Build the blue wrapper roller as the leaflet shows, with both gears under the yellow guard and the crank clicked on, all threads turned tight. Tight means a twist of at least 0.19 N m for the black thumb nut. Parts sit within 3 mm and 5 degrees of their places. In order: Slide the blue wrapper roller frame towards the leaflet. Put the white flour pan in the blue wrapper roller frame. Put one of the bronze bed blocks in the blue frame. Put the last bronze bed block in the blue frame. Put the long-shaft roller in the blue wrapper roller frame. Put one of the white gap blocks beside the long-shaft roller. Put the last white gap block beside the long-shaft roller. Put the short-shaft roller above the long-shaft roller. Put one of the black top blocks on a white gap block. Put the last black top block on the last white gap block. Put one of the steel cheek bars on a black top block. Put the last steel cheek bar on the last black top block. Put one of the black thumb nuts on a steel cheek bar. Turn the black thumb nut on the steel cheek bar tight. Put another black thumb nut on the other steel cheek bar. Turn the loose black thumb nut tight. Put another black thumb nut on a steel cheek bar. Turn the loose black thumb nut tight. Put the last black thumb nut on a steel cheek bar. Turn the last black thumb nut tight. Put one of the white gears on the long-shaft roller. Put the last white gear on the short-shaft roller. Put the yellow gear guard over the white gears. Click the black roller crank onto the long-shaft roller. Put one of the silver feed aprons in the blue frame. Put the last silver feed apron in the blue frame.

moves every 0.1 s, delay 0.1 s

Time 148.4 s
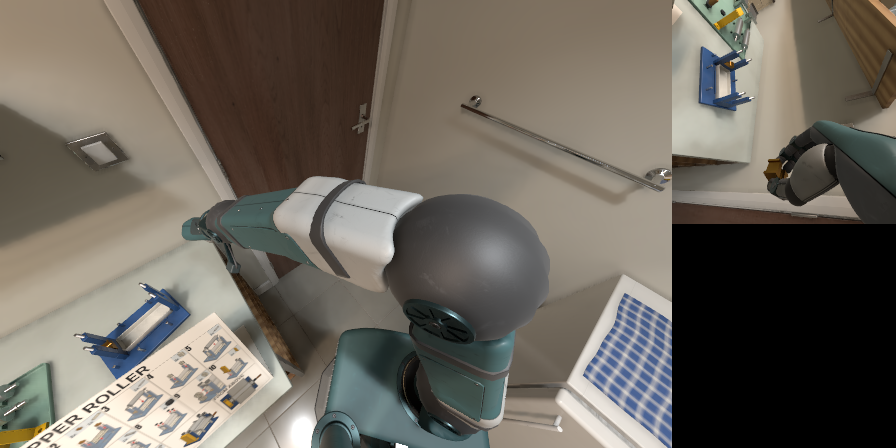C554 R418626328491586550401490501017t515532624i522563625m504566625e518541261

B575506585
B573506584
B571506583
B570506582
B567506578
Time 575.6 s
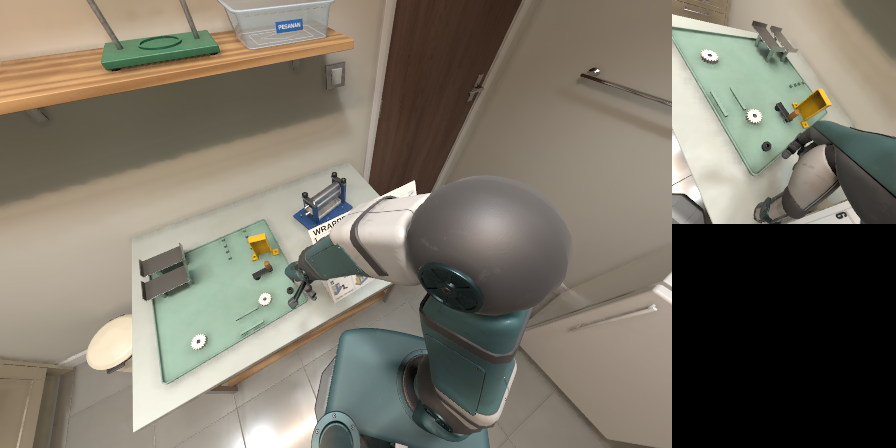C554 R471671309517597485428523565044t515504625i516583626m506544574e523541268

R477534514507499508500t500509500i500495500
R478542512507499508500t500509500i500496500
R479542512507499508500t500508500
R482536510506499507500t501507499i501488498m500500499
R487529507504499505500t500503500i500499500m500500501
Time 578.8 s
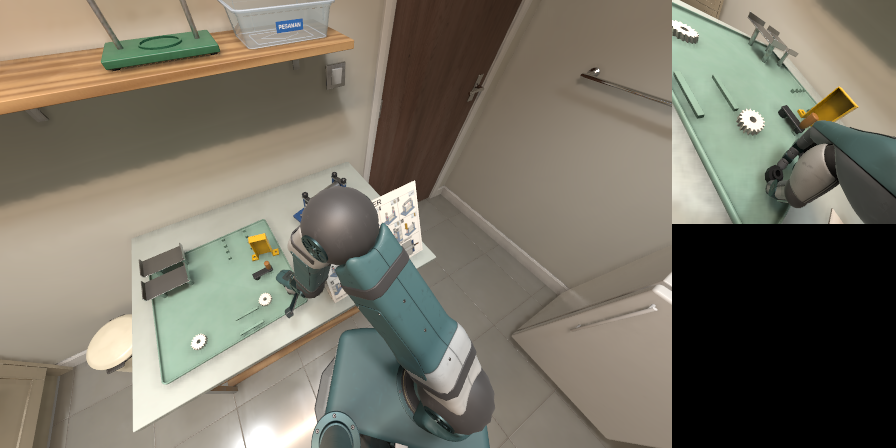C554 R456700319500600500424500565009t515529624i516563625m506544574e498562288

Ri500493498m500500497
Rm500500497
Rm500500497
hold
R500497500m500500497
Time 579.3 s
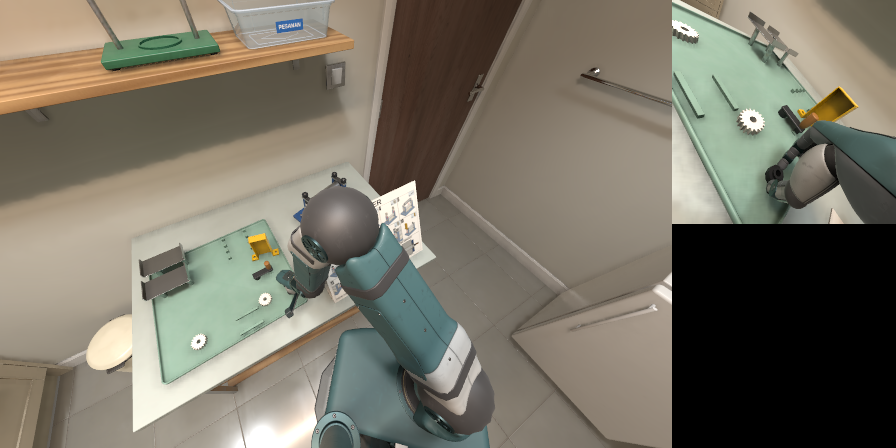C554 R456700319500600500424500565009t515530624i515563625m507544569e498562288

R499485501
R495473503
R482468508500499500500m500500497
R468469513500497500500
R459471517500497500500
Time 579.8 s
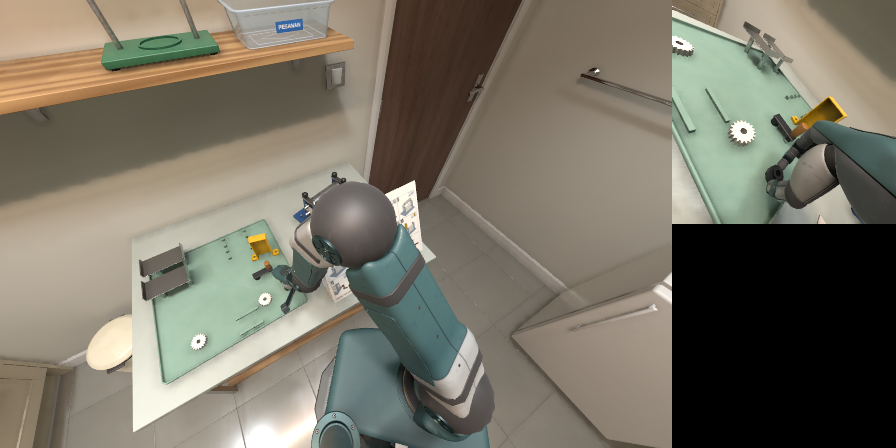C554 R453691320500600500424500564009t515530624i515563625m507544565e502557284

R457473517500497500500m500501498
R458473517500497500500
R458473516500497500500
R458473516500498501500
R457473517500498501500
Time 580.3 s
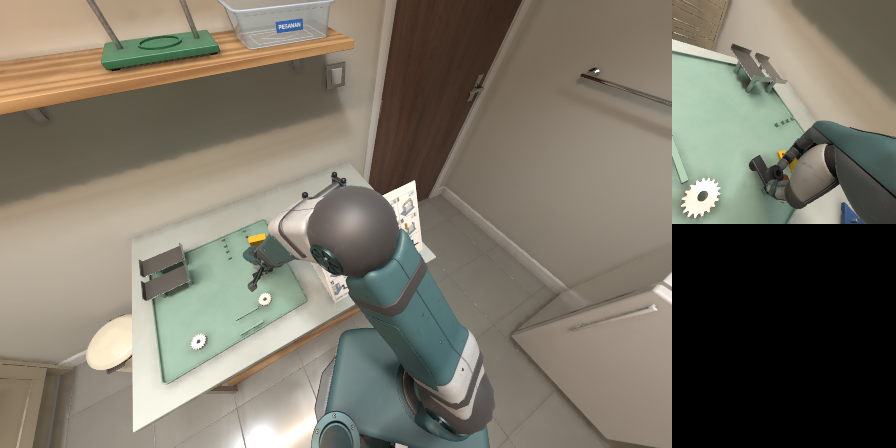C554 R431677329501600500420501560009t515530624i515563625m507545562e501556281

R458474517500498501500
R458474517501498501500
R458474516501498500500
R459473516500498500500
R464477514
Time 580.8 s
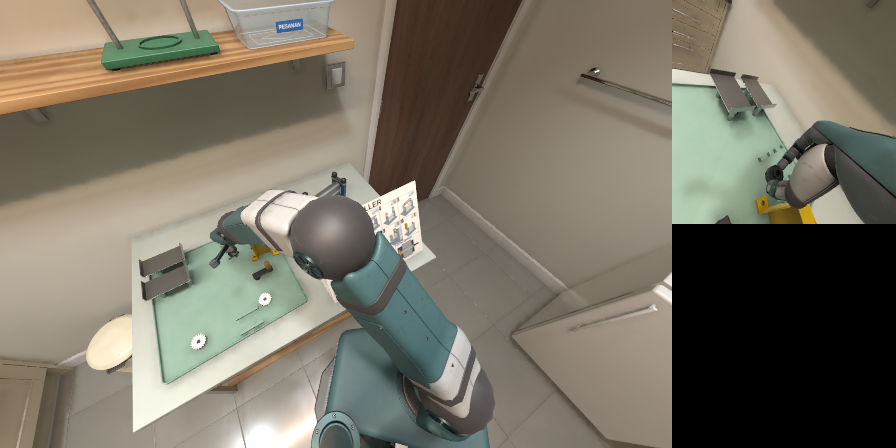C554 R409663338500600500418500557009t515530624i515563625m507545562e495561283

R472482511501499501500
R484490506501499501500
hold
R500499500
hold
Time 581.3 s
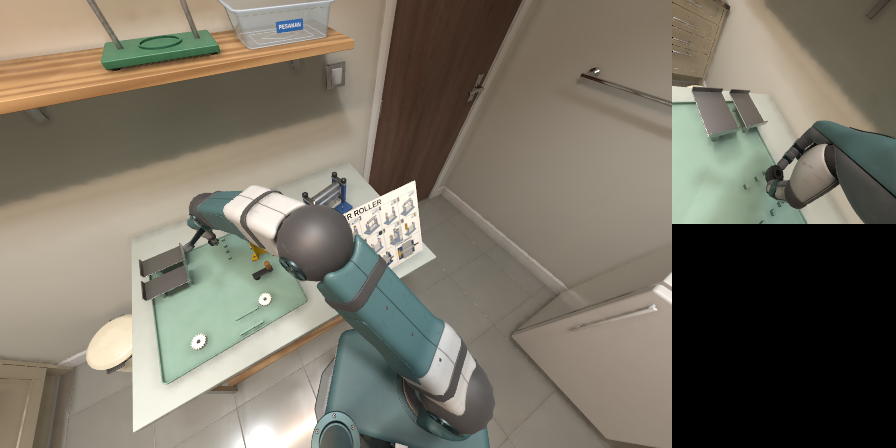C554 R397655342500600500417500556009t515530624i515563625m507545562e490567284

B500500499
B500500494
B500500485
B500500474
R501500501 B500500463
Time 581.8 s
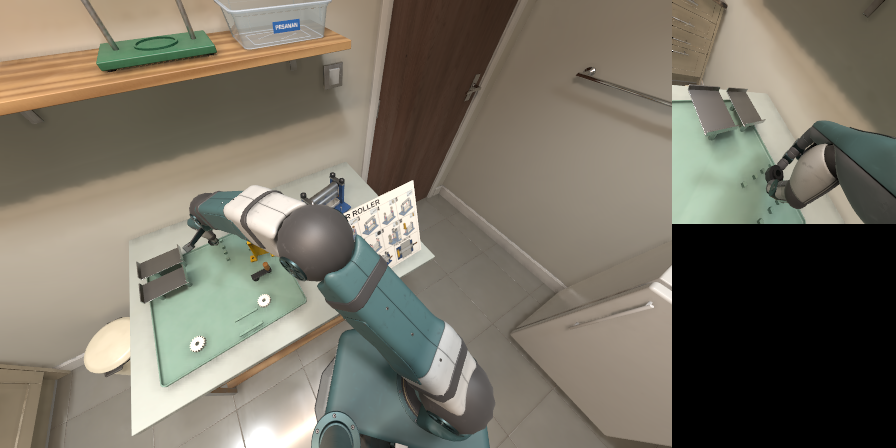C554 R397655343500600500417500556009t515530624i515563625m507545562e491567285

B500500453
B500500444
R501499501 B500500436
B500500430
B500500424
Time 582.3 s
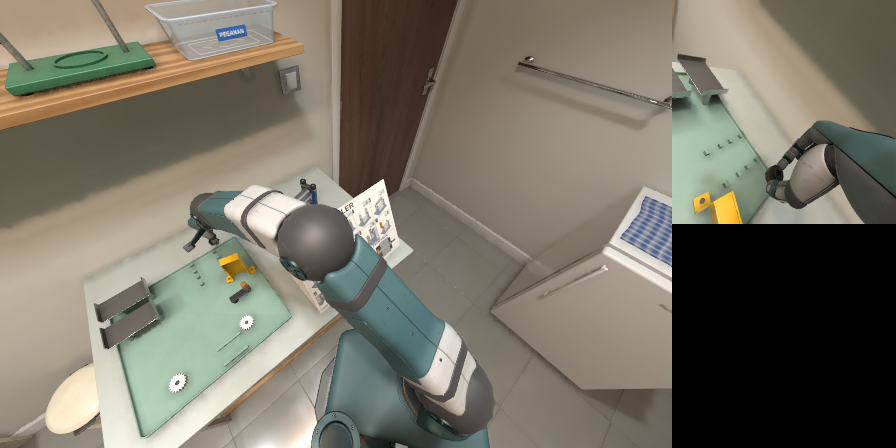C554 R398655343500600500417500556009t515530624i515563625m507545562e491567285

B500500421
B500500418
R501500500 B500500416
B500500416
B500500418
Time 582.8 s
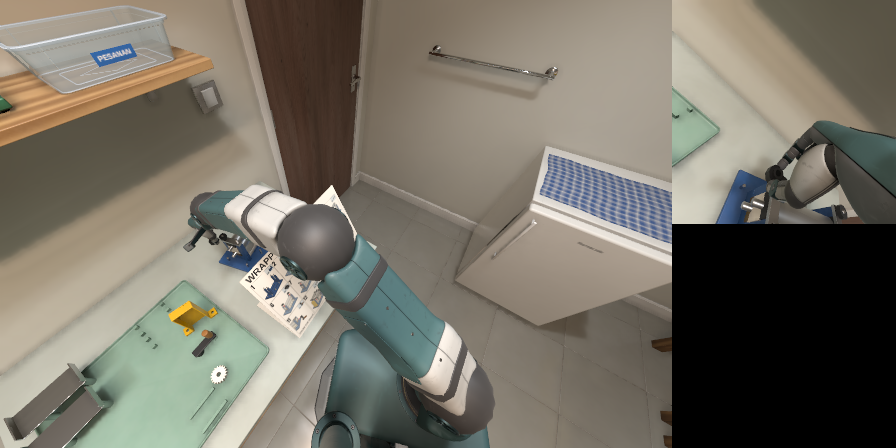C554 R398655343500600500417500556009t515530624i515563625m507545562e491567285

B500500423
B500500427
B500500433
R500500500 B500500441
B500500450
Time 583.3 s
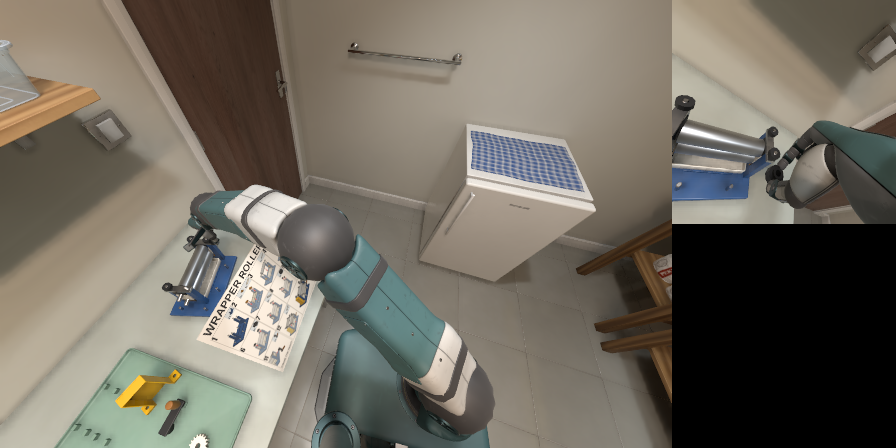C554 R398655343500600500417500556009t515530624i515563625m507545562e491567284

B500500460
R500499499 B500500470
B500500480
B501500491
R499500499 B504500498
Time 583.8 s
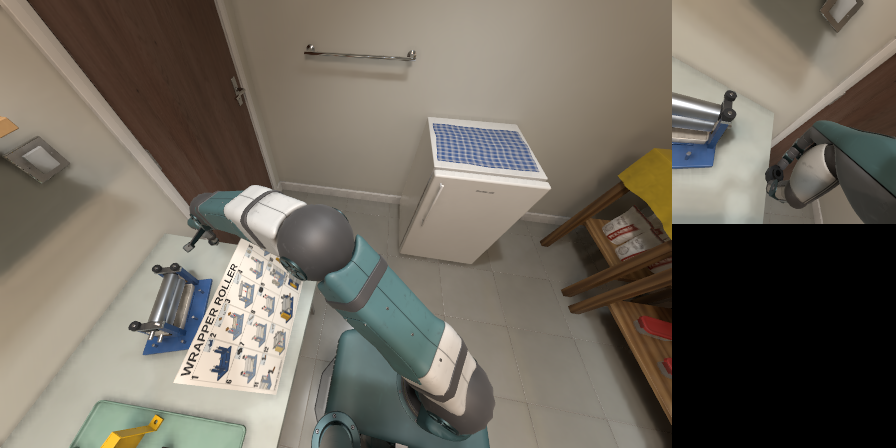C554 R397655342500600500417500556009t515530624i515563625m507545562e491567284

B512500502
B522500504
B532500505
B541500506
B549500508
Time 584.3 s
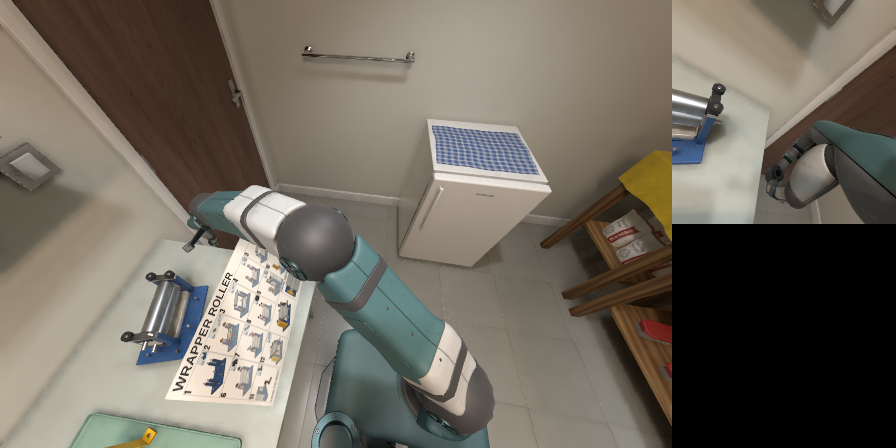C554 R397655343500600500417500556009t515530624i515563625m507545562e491567285

B556501509
B562501509
B567501509
B570501509
B572501509
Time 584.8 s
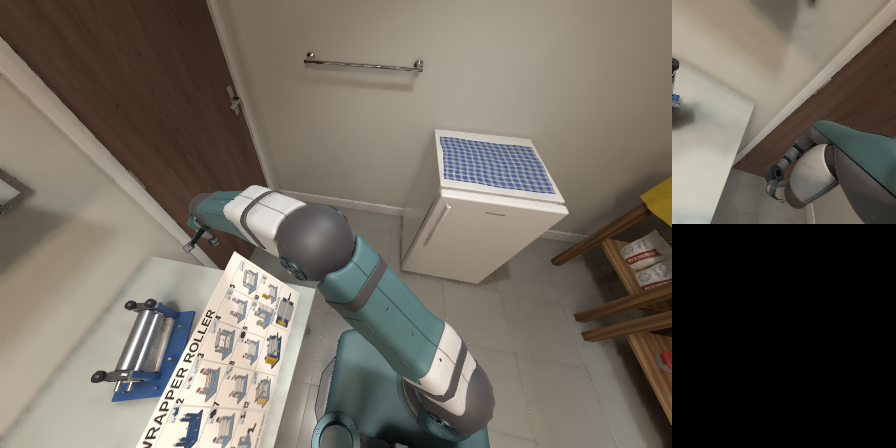C554 R397655343500600500417500556009t515530624i515563625m507545562e491567285

B572501509
B571501509
B569501509
B566500508
B561500508
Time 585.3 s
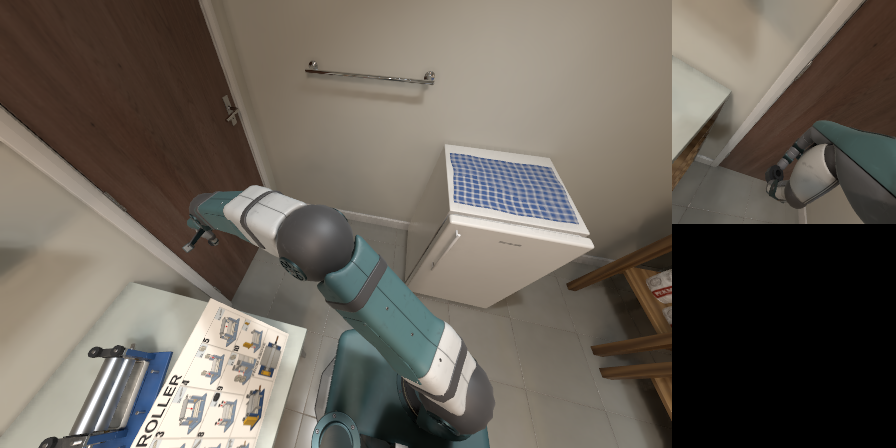C554 R397655342500600500417500556009t515530624i515563625m507545562e490567284

B555500508
B548500508
B539500506
B530500505
B520500504
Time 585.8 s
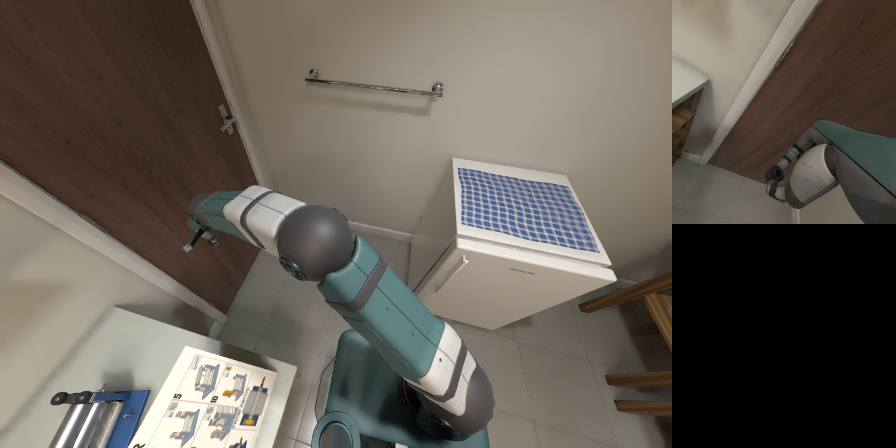C554 R397655342500600500417500556009t515530624i515563625m507545562e490567284

B511500502
B504500502
B504500507
B509500514
B515501522
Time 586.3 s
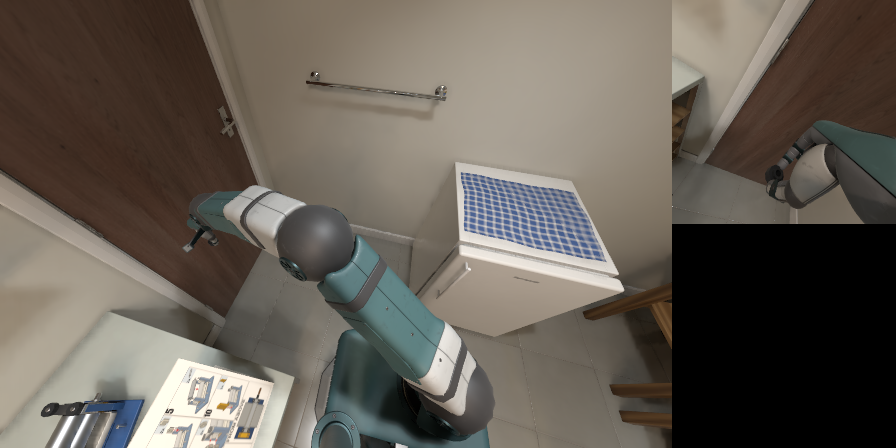C554 R397655342500600500417500556009t515530624i515563625m507545562e490567285

B520501529
R500500499 B524501535
B528501540
R500500500 B533502548
B537502554
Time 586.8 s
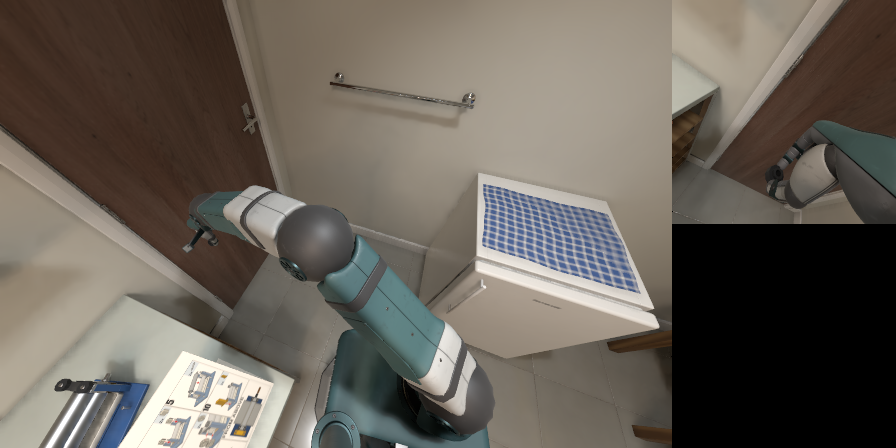C554 R397655342500600500417500556009t515530624i515563625m507545562e490567284

R499500500 B541502559
B544503563
B548503570
R500500499 B550504573
B553504577
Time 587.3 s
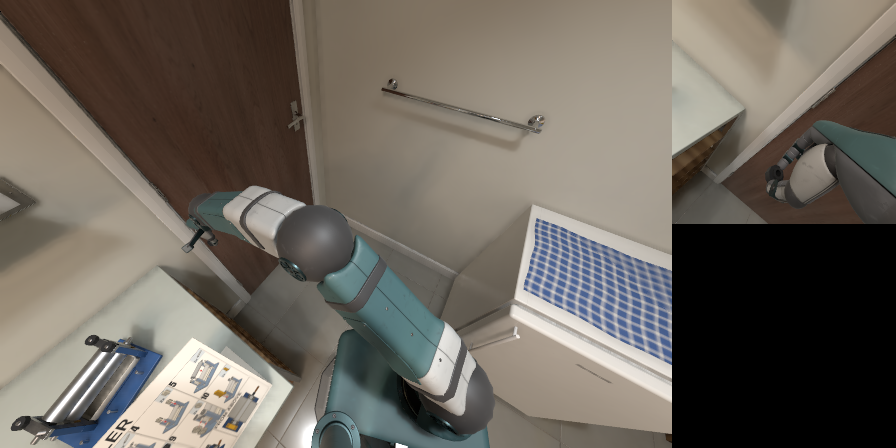C554 R397655342500600500417500556009t515530624i515563625m507545562e490567284

B555504580
B557505582
B558505586
R499500499 B559505586
B560505585
